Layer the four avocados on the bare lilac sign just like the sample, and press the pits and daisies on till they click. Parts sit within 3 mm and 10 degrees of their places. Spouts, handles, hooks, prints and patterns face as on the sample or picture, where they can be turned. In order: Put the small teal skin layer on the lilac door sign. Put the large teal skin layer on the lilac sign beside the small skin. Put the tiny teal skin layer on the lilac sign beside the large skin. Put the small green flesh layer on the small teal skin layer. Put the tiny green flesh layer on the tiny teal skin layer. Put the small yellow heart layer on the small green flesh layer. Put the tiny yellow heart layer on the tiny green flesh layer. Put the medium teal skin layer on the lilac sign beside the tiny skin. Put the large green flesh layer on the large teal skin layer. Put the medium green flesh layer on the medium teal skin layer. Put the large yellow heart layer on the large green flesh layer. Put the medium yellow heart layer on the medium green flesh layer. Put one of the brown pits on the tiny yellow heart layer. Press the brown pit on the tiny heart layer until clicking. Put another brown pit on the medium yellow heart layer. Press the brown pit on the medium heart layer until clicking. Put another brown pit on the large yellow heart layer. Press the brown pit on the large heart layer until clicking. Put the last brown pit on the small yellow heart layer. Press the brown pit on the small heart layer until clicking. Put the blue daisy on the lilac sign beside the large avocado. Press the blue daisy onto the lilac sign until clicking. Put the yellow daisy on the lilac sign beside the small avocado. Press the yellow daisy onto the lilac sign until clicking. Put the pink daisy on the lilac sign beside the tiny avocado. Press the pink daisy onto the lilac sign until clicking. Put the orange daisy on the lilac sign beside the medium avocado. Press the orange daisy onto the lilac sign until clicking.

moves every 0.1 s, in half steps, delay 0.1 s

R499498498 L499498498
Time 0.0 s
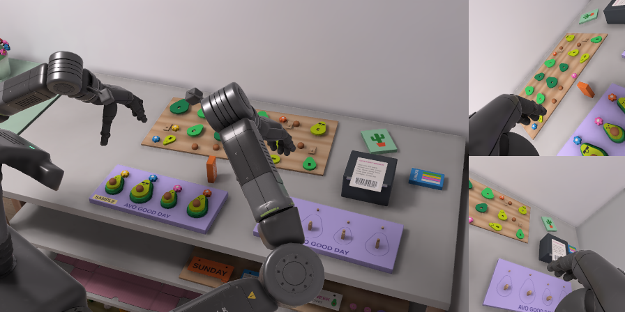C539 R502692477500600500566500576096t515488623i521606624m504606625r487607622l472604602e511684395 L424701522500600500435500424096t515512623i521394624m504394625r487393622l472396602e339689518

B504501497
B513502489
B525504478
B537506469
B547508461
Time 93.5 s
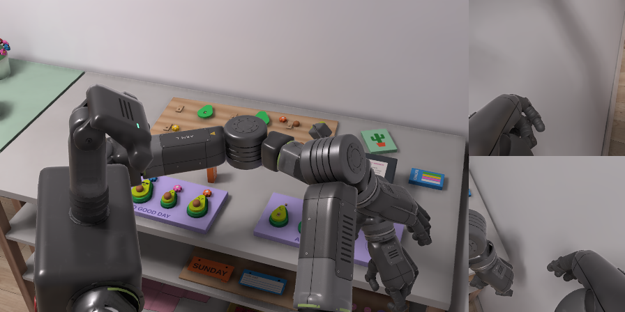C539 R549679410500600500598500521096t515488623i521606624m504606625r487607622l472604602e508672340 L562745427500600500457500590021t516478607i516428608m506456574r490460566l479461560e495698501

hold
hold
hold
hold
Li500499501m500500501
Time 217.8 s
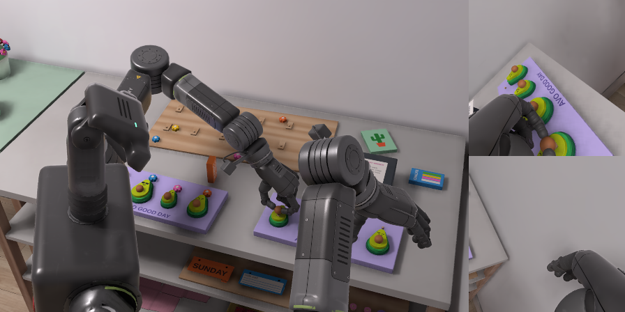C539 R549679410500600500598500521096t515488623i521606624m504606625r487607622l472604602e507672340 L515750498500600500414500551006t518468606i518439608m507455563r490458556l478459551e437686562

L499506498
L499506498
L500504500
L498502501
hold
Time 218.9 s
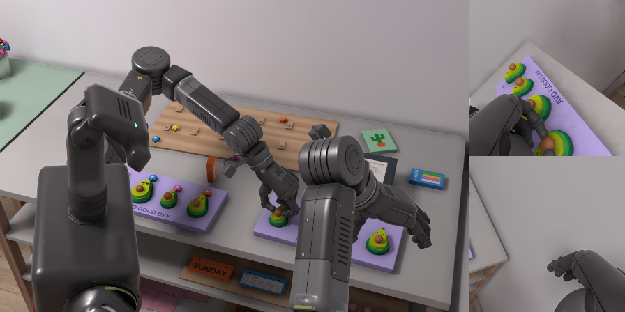C539 R549679410500600500598500521096t515488623i521606624m504606625r487607622l472604602e507672340 L515752498500600500414500551008t518469606i518438608m507455563r490458556l478459551e438687562

Lt500502500i500498500
hold
Lt500499500m500501504r500501502l500500503
L499494498m500500506r500501506l500501503
L499486498m500500506r500500505l501503504
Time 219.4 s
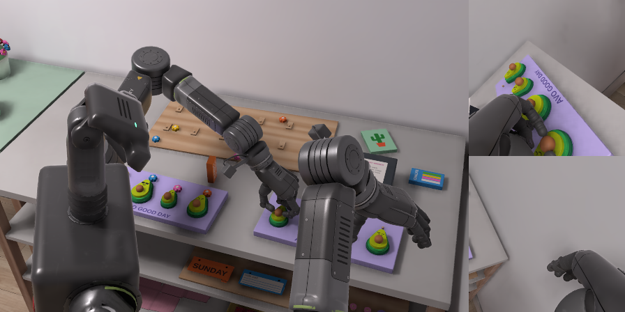C539 R549679410500600500598500521096t515488623i521606624m504606625r487607622l472604602e507672340 L515752498500600500414500551010t518471606i518435608m507456565r490459557l478459553e438687562

L500480500i500500499m500500506r500501503l501501505
L500478500m500501505r500500502
L500484500r500500502
Lr500500502l500500502
L498498499r500500502
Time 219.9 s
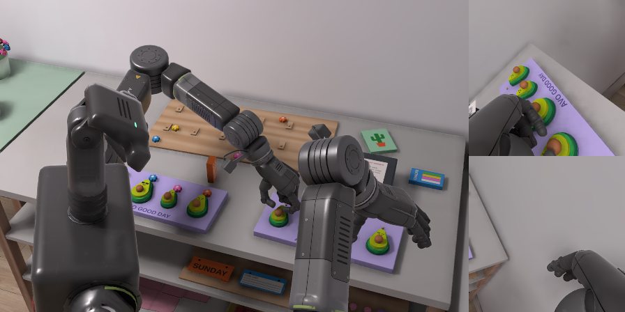C539 R549679410500600500598500521096t515488623i521606624m504606625r487607622l472604602e507672340 L515748498500600500414500551009t518470606i518435607m507456573r490459563l479461558e437686562

Lm500500501r500500502
L498498499t499495500i500505500r500501502
hold
Lt500496500r500500501
Li501505500
Lt500499500
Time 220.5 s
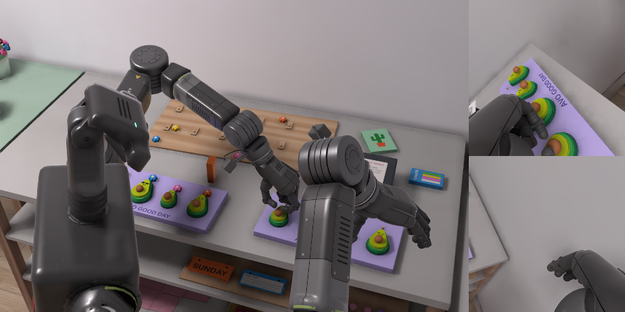C539 R549679410500600500598500521096t515488623i521606624m504606625r487607622l472604602e507672340 L515748498500600500414500551002t517466606i518440608m507457574r490460566l479461560e437686562

Lt500499500i500505500
Lt500497500i500505500
Lt500497500i500505500
Lt500497500
Lt500497500i500502500
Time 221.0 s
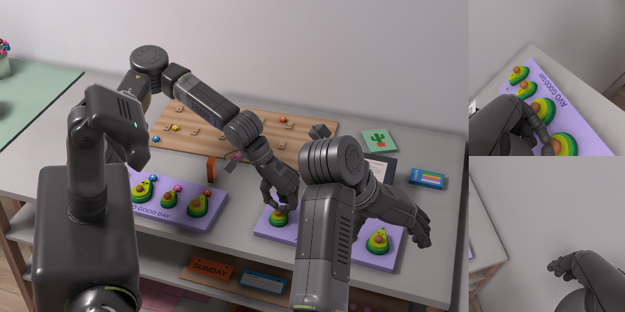C539 R549679410500600500598500521096t515488623i521606624m504606625r487607622l472604602e507672340 L515748498500600500414500551000t517463607i519448608m507457574r490460566l479461560e437686562

L498502499t500496500e502494499
L498508499t500495500
L499514498t501498498i501503498
L499516498t501497497i501505497m500500497r500500497l501500497
L498520499t502491494i502510494
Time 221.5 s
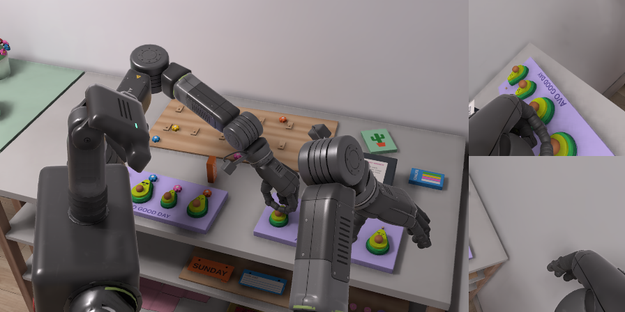C539 R549679410500600500598500521096t515488623i521606624m504606625r487607622l472604602e507672340 L515749498500600500414500551000t517460606i519449607m507457574r490460566l479461560e437686562

L496524501t502483490i503515490m500500497r500500497
L494526502t503481488i504517488m500500497r500500497l500500497
Lm500500497
Lm500500497r500500497
Lm500500497r500500497l500499498
Li504517489m500500497l501499498
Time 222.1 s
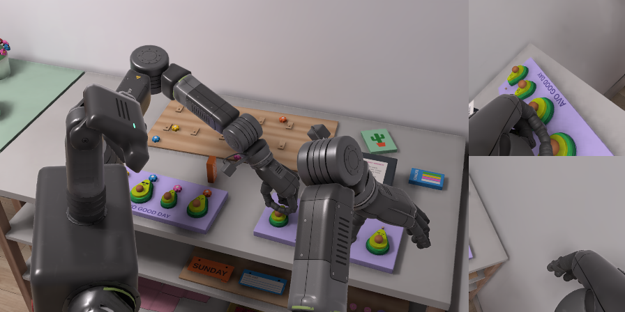C539 R549679410500600500598500521096t515488623i521606624m504606625r487607622l472604602e508672340 L515750498501600500414501551000t517460604i520449605m507456569r491460561l479461555e438686562

Lm500500497r500499497l500499498
Lm500500497l500499498e502520501
Lr499499498e499532504
Lm500499498r499499499l500499499e499540504
Le497542505
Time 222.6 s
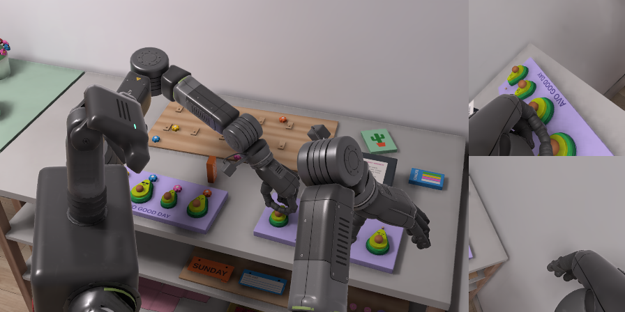C539 R549679410500600500598500520096t515488623i521606624m504606625r487607622l472604602e508672340 L515750498501600500414501551000t517460604i520449605m507456564r490459557l479459552e437689563

Lr500499499e499542502
Lr500498499e497540503
hold
hold
hold
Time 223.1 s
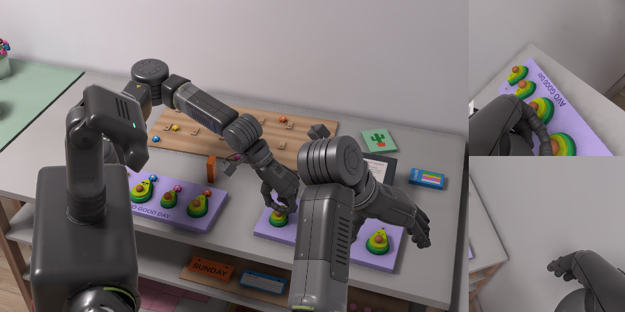C539 R549679410500600500598500521096t515488623i521606624m504606625r487607622l472604602e508672340 L515750498501600499414501551000t517460604i520449605m507455563r490457556l478458551e437696563

L493504504t503481489
L486486510t502488494i502510494m499500502r500501502l500500501
L467466532501498502500t501502500i500495499m499500504r500501504l501502505
L444450553499496498500t500503500i499495501m500502508r500504507
L424460571499494498500t500509503i498490502m500501509r500502507l501502506
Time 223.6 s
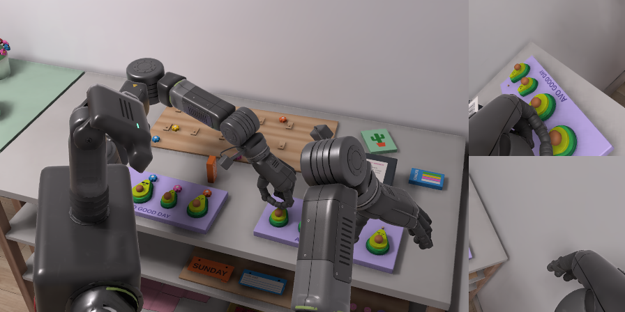C539 R550680410500600500598501520096t515488623i521606624m504606625r487607622l472604602e508672340 L512746502500600500413500550000t518459605i520447606m506456566r490458559l479460554e433696564

L416482580500492500500t500513502i498487502r500501505l500501504
L416496584501492502500t500512501i499488500m500500502r500499503l500500503
L414500585501492502500t500508501i499492500m500500501r500500502
L414498585501492502500t499504500m500500501
L415498582500494500500
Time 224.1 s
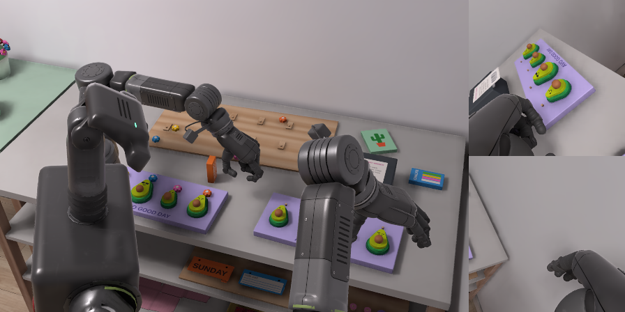C539 R549679410500600500598500521096t515488623i521606624m504606625r487607622l472604602e507672340 L491742523500600500410500544015t517474607i517432608m506457573r490460566l479461559e401698565

L416498584500494500500e389516459
L416498584501492502500t500500499e402518455
L416498584501492502500e412522452
L416498584501494502500e424518453
L416498584500494500500e433516453
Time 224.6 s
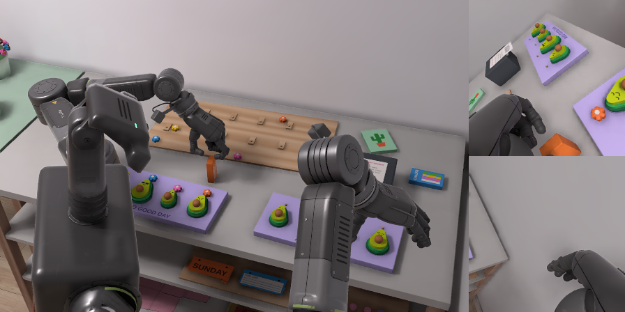C539 R549679410500600500598500521096t515488623i521606624m504606625r487607622l472604602e508672340 L470742545500600500408501538016t517475606i517431608m506457574r490460566l479461559e374702555

L414500585501492502500e444512456
L414498585501492502500e453514459
L417498582501494502500e464510467
L418496583502494499500e471510471
L418498583502492499500e476506475
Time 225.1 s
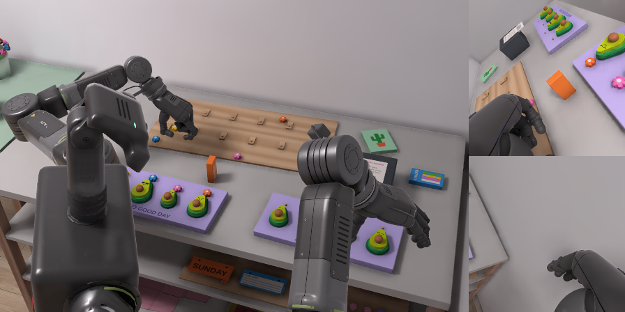C539 R549679410500600500598500521096t515488623i521606624m504606625r487607622l472604602e508672340 L448742567500600499405500533016t517475606i517431608m506457574r490460566l479461559e360706544

L420508579501492502500e485508483
L429518572501494502500
L446536553501496502500
L464546535
L484542517
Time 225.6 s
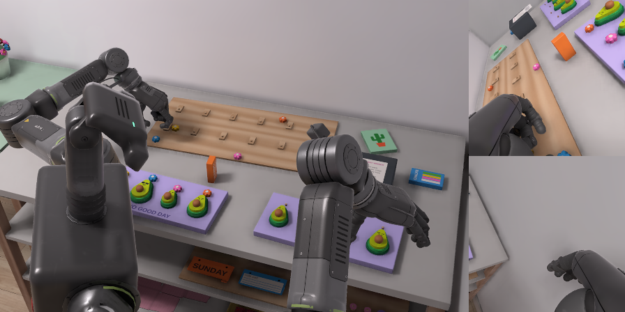C539 R549679410500600500598500521096t515488623i521606624m504606625r487607622l472604602e507672340 L431748584500600499404500527016t517475606i517431608m506457574r490460566l479461559e356708540

L495530505
L499516498
hold
hold
L501496498500498500500
hold
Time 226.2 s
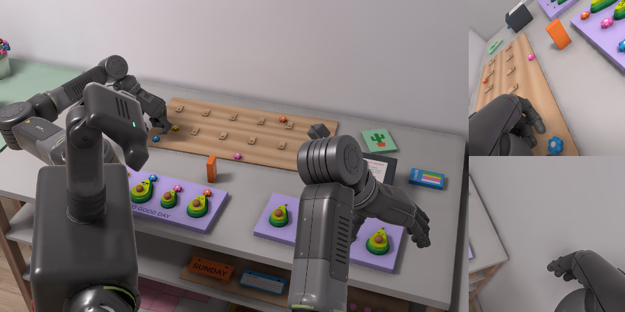C539 R549679410500600500598500521096t515488623i521606624m504606625r487607622l472604602e507672340 L429754586500600500404500527016t517475606i517431608m506457574r490460566l479461559e356709539

hold
L504508499
L506518498500498500500
L508524498
L505520496
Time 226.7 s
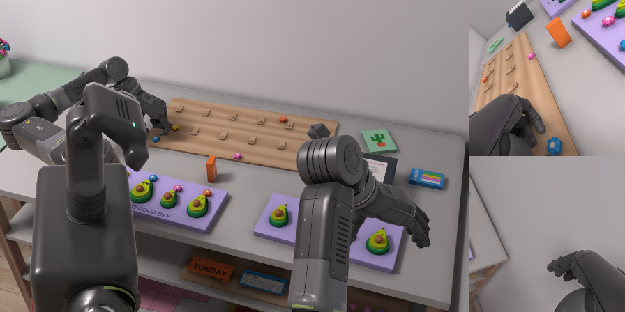C539 R549679410500600500598500520096t515488623i521606624m504606625r487607622l472604602e507672340 L430755586500600499403500526016t517475606i517431608m506457574r490460566l479461559e356710539

L501516498
L499514498
hold
L501502498
hold
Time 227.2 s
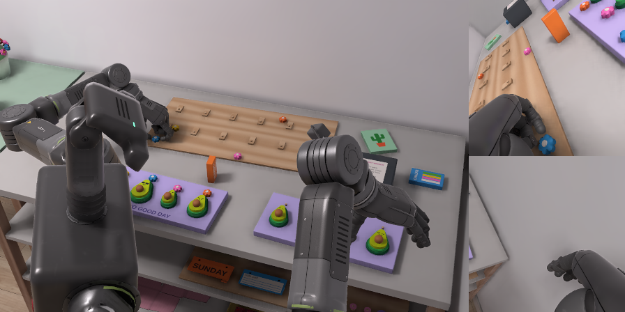C539 R549679410500600500598500521096t515488623i521606624m504606625r487607622l472604602e507672340 L430760586500600499403500526016t517475606i517431608m506457574r490460566l479461559e356711539

Lt501495500i501505500
hold
Li501505500
Lt500498500i500505500
Li500505500
Lt500501499i500502498r500500499
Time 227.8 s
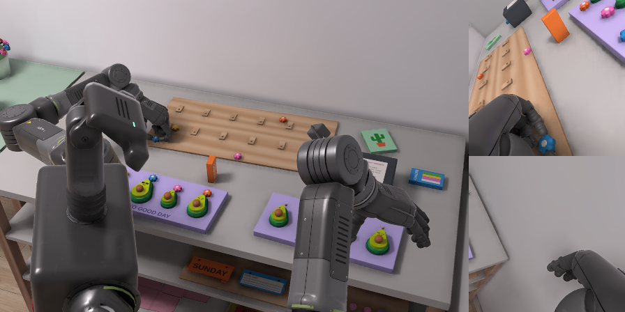C539 R549679410500600500598500521096t515488623i521606624m504606625r487607622l472604602e507672340 L430760586500600500403500526009t518470606i518436608m506457574r490460566l479461559e356711539

Lt500498498i501503497m500500497r500500497l500500498
Lt500495498i501505497
Lt500495498m500500497r500500497l501500497
Lt500494498i501507498m500500497r500500497
Li501508497m500500497r500500497l501499498
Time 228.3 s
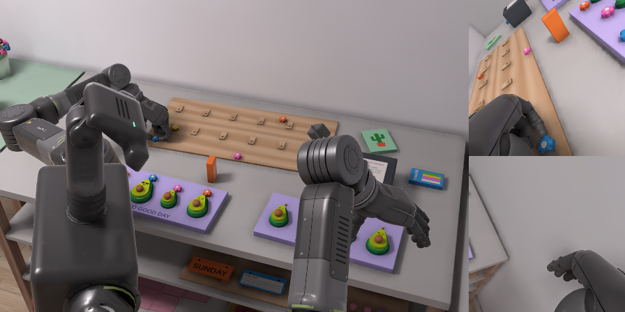C539 R549679410500600500598500521096t515488623i521606624m504606625r487607622l472604602e507672340 L430760586500600499403500526008t518470606i518438607m506457571r490460563l479461557e356711539

Li501507497m500500497r500500497l500500498
Lt500498499i501505498m500500497r500500497l500500498
Lm500500497r500499497l500500498
Ll500499498
Lm500499498
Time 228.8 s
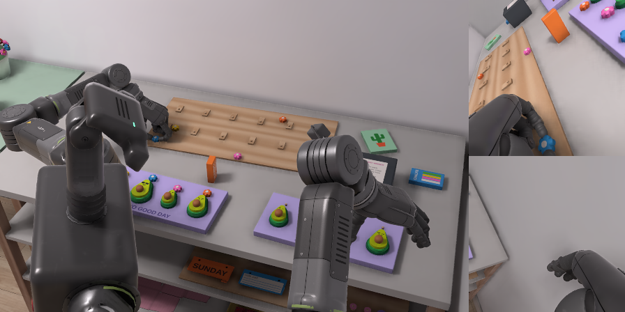C539 R549679410500600500598500521096t515488623i521606624m504606625r487607622l472604602e507672340 L430760586500600500403500526007t518469606i518438608m506456566r490460559l479460554e356711539

L501500498m500499499r499498500
hold
hold
hold
L502482499t500496498i501506497r500500499l500499499
L503460497i501507497m500500499
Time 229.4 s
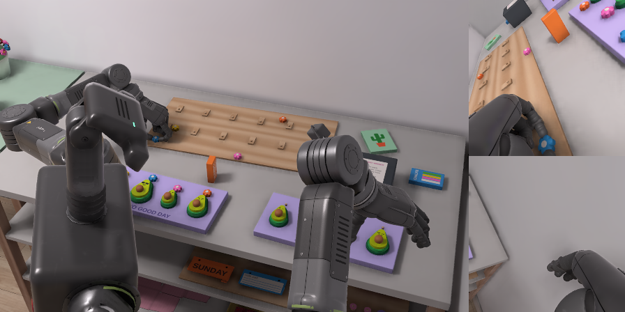C539 R549679410500600500598500521096t515488623i521606624m504606625r487607622l472604602e507672340 L431760585500600500403500526008t518469606i518438608m506456565r490458558l479459553e356711539

L514434490t500495498r500499498e501492502
L527418478m500499498l500500499
L551428461t500498499i501505498
L574450446500502500500m500499500
L588476436500504500500t500497498m500500501l501500501
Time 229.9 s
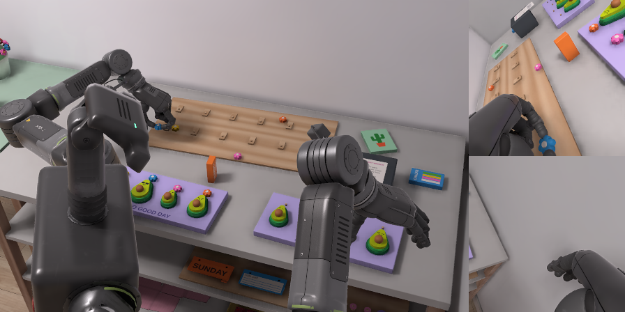C539 R549679410500600500598500521096t515488623i521606624m504606625r487607622l472604602e508672340 L436745581500600500403500526008t518469606i518438608m506455563r490457556l478458551e357708541

L591492433500504500500
L593498432500504500500i501506497
L593498432e546492539
L593498430500504500500m500500499l500500499e549494540
L593498430t500498499i501505498
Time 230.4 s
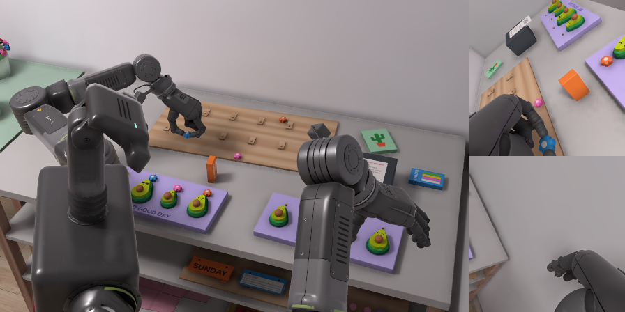C539 R549679410500600500598500520096t515488623i521606624m504606625r487607622l472604602e508672340 L459743565499600500404499529008t518469606i518438608m506455564r490457556l478458552e365704549

L593498430499504498500m500501500r500501500l500500501
L593498430m500501501r500501501
L591496433499502498500
L593496432502502499500t500497498i501506497l501500500
L593498430502504499500t500496498r500499499
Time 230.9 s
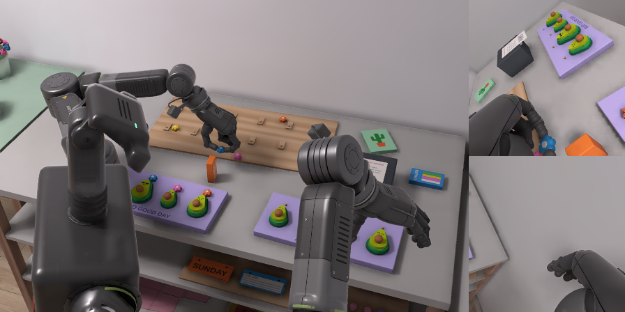C539 R549679410500600500598500521096t515488623i521606624m504606625r487607622l472604602e508672340 L482743548499600499405500531008t518469606i518438608m506456564r490458557l478458552e383700560

L591498431m500499499l500500499
L591498431499504498500i501507497
L591496431
L591498431499504498500t500498499i501505498e614484507
L589496433i501506497m500500501e613484497
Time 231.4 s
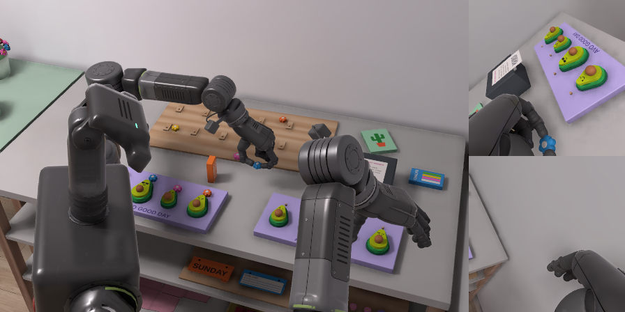C539 R549679410500600500598500520096t515488623i521606624m504606625r487607622l472604602e508672340 L506743530499600500406499534008t518469606i518438608m506455563r490457556l478458551e411698566

L589494433501502498500t499496498
L589498431500502500500i501507497m500501500
L585502434500504500500t500495497i502508496m500500499
L579504440t500494497
L565512451501502498500i501509495
